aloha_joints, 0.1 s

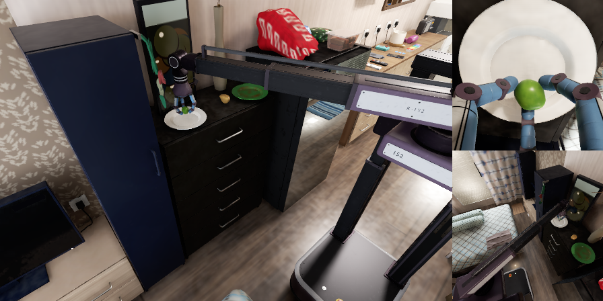R joints 65 265 278 0 -90 -137, 460 -894 1090, 0 0 -100, 31 95 0, 30, tips 0 -22 146, 21 12 146, -20 12 146. Torso joints 856. Camera 980 62 1719, -49 -60 -64, -77 63 -1
[1.141, 0.265, 0.278, -0.002, -1.569, -2.395, 0.21, 0.000, -0.022, 0.146, 0.021, 0.012, 0.146, -0.020, 0.012, 0.146, 0.856]

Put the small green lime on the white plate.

[1.141, 0.265, 0.278, -0.002, -1.569, -2.395, 0.11, 0.000, -0.011, 0.142, 0.006, 0.003, 0.139, -0.005, 0.005, 0.139, 0.835]
